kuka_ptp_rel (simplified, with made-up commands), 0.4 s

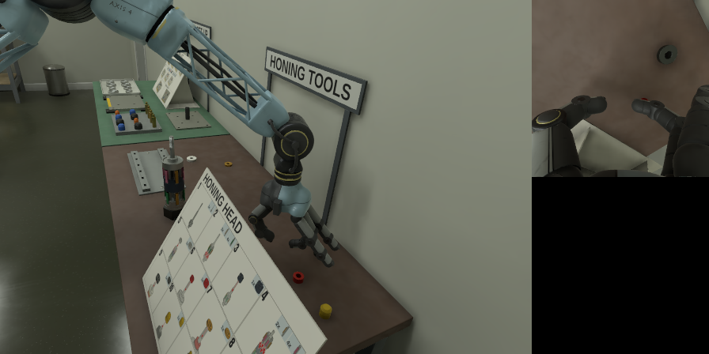R joints 31 48 -23 84 19 51 27, 605 -557 62, 0 -5 -100, 8 -100 5, 38, tips 0 -33 158, 30 123 158, 0 28 160, -30 122 160. Torso joints 436. Camera 15 -759 580, 80 36 -48, 45 -89 9

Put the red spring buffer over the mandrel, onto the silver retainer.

PTP_REL {A1 -0.09, A2 4.60, A3 -6.90, A4 -3.25, A5 8.38, A6 1.65, A7 -14.45}
GRIP(35.9)
SET_ring({ring_x 0.0, ring_y 0.9, ring_z -0.1})
